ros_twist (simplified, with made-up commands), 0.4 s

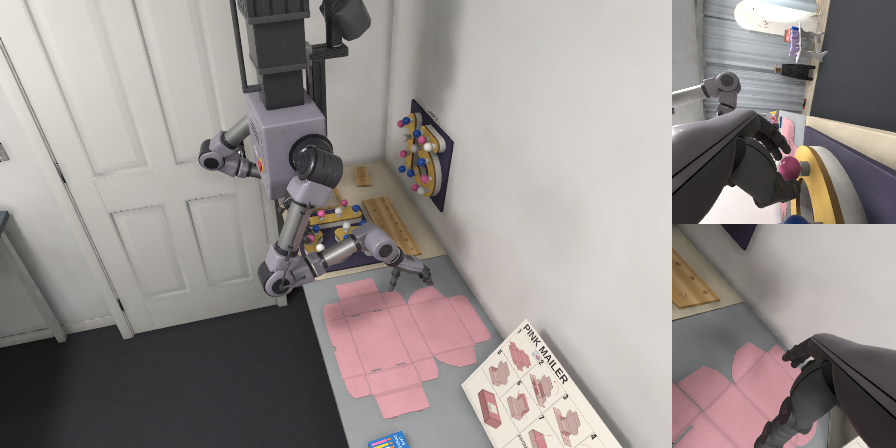R 295 -303 964, 1 -11 -99, 100 8 0, 96, tips 15 -12 123, 26 105 124, 5 106 125, -16 106 122, -40 102 103. L 81 121 877, 53 -54 -66, 54 81 -23, 36, tips 15 -21 124, 23 -72 125, 5 -72 125, -11 -39 63, -27 -37 57. Base. Camera -250 -1246 2082, 24 74 -63, 95 -32 -2

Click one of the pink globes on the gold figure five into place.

right_twist: {linear: {x: 0.000, y: 0.000, z: 0.000}, angular: {x: 0.00, y: 0.00, z: 0.00}}
right_gripper: {position: 0.096}
right_thumb: {thumb_x: 0.000, thumb_y: 0.000, thumb_z: 0.000}
right_index: {index_x: 0.000, index_y: 0.000, index_z: 0.000}
right_middle: {middle_x: 0.000, middle_y: 0.000, middle_z: 0.000}
right_ring: {ring_x: 0.000, ring_y: 0.000, ring_z: 0.000}
right_little: {little_x: 0.000, little_y: 0.000, little_z: 0.000}
left_twist: {linear: {x: -0.023, y: 0.024, z: 0.110}, angular: {x: 0.00, y: 0.00, z: 0.00}}
left_gripper: {position: 0.019}
left_thumb: {thumb_x: -0.001, thumb_y: -0.008, thumb_z: 0.000}
left_index: {index_x: -0.001, index_y: 0.008, index_z: 0.000}
left_middle: {middle_x: 0.000, middle_y: 0.013, middle_z: 0.000}
left_ring: {ring_x: 0.000, ring_y: 0.000, ring_z: 0.000}
left_little: {little_x: 0.000, little_y: 0.000, little_z: 0.000}
cmd_vel: {linear: {x: 0.000, y: 0.000}, angular: {z: 0.000}}
